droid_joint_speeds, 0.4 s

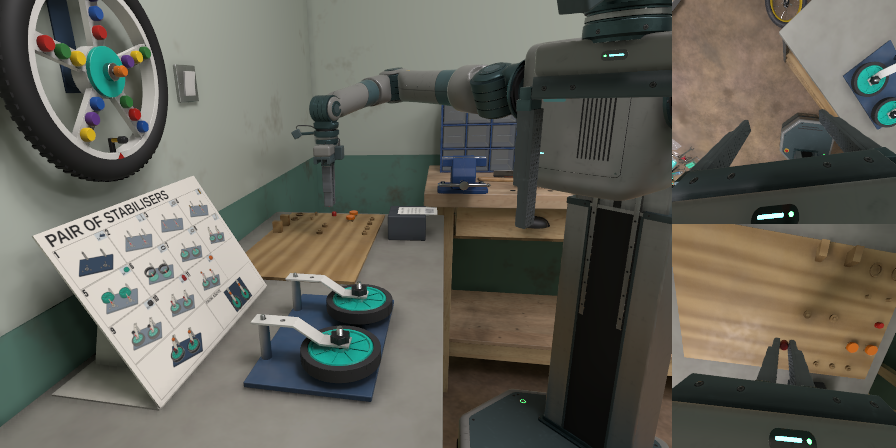R joints 66 99 -74 122 89 -82 68, 363 -567 126, 0 0 -100, -70 -72 0, 16. L joints 107 52 -90 107 104 -100 71, 562 299 304, 0 0 -100, 26 -97 0, 128. Torso joints 679. Base. Camera 978 519 442, -48 -83 -29, -86 51 -4

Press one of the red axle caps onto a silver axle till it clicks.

[0.11, -0.64, 0.10, 0.14, -0.09, -0.32, 0.73, 1.00, 0.00, 0.00, 0.00, 0.00, 0.00, 0.00, 0.00, 0.00, 0.000, 0.000, 0.000, 0.000]
